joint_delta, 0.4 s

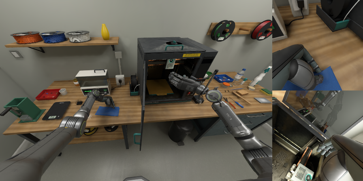R joints 13 46 111 -90 28 54, 702 -372 390, 100 1 7, -1 100 0, 93, tips 18 0 148, 25 111 149, 5 111 149, -14 111 145, -33 112 128. L joints 47 12 38 43 -68 1, 771 157 23, -37 -47 -80, -93 16 34, 0, tips 17 -42 147, 20 -62 148, 8 -52 81, -12 -49 73, -26 -47 66. Torso joints 791. Camera 141 -10 769, 75 -7 -65, -9 -100 0

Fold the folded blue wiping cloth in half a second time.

R500500500500500500499t500500500i500500500m500501500r500500500l500500500 L500500500500500500510t500506502i498486501m500500506r500501505l501501505
